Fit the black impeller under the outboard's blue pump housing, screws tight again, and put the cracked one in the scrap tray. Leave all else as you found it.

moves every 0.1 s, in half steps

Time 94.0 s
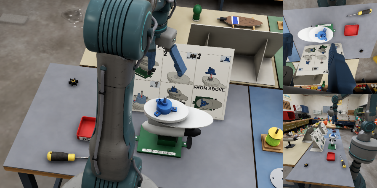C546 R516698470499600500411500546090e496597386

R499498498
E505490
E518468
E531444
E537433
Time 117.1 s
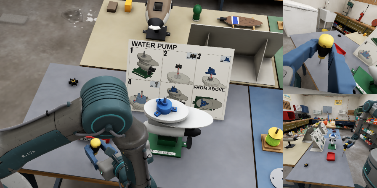C546 R472757438444532577581501559032e487648383

R500516497444500458500
R501516496442500457500
R502516494443498455500
R503516492442498457500
R506516492444500458500
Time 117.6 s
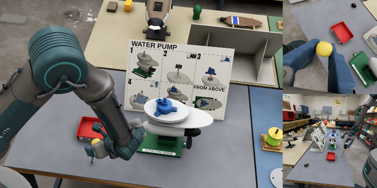C546 R473759437464581547581502559032e464622392

R505514489449500461500
R505510489455500463500
R505506494463500469500
R504504498478500479500
hold
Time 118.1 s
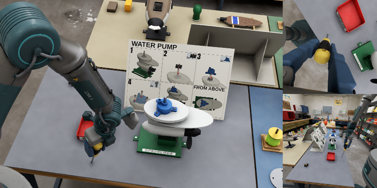C546 R474761435484597519581502559031e449614399

hold
hold
R500484500
R500462500
R502434501
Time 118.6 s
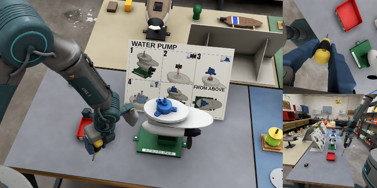C546 R474756435486597519581500559031e445611398

R511416505500496500500
R533408516501490498500
R552410527502486497500
R565412534502482497500
R571414537500480497500
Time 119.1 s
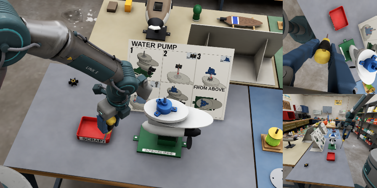C546 R487732442486597518573498568031e437605392

R573414539497478494500
R572414538496478493500
R572414537495480491500
R572414538494482492500
R571414538493482491500
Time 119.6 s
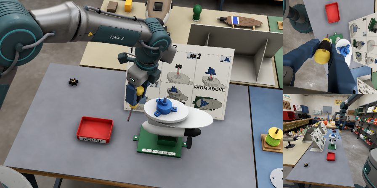C546 R508708452489599510558498581031e441608395

R573416538492484489500
R571418536489486488500
R567428533490488488500
R552462527493492488500
R537500520495494491500
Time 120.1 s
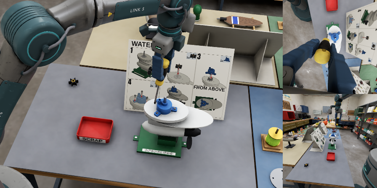C546 R525692461498600501549500587031e450616404

R518528511
R504536503
R496522497
hold
hold
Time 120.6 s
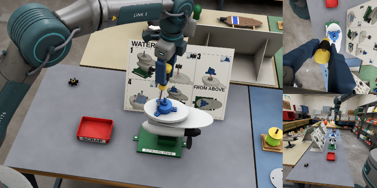C546 R527698462499600500548500588031e452619406

hold
hold
hold
R496496500
R493496499
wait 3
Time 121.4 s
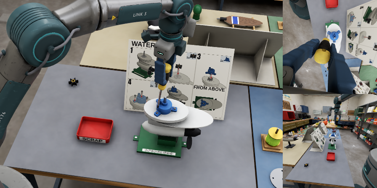C546 R526698462499600500548500588031e452619406

R502506495500550500500
R500516491499598498500
R497518487499614498500
R494514482501614498500
R489512483501616498500
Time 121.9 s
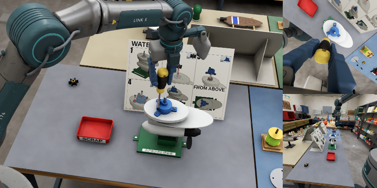C546 R527703459500600501599500516031e452618405

R488510484500616500500
R483506487500616500500
R484502491498606500500
R487498495498566501500
hold
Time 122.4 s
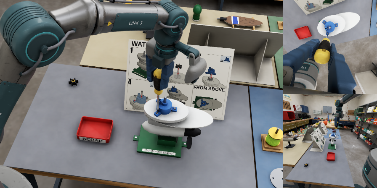C546 R524705457499600500577501436031e450616403

hold
R496496498500500500500
R496496498
R497498500
R498510501
R498518501502492499500
R502512506502452499500
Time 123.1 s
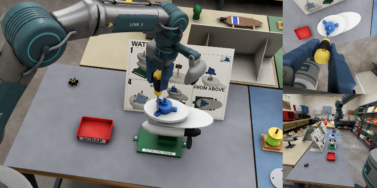C546 R524707457499600500579501438031e450617404

R510506513500408497500
R511506522499386498500
R507506525502382499500
R498504520504382498500
R494504517504382498500
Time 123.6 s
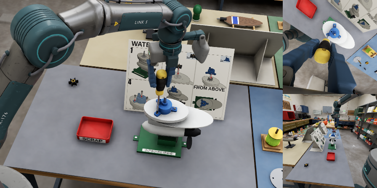C546 R526707462499600499595501533031e453620407

R490504516504382499500
R488504516502382501500
R482504513503382500500
R481504507504382502500
R480504503503384503500
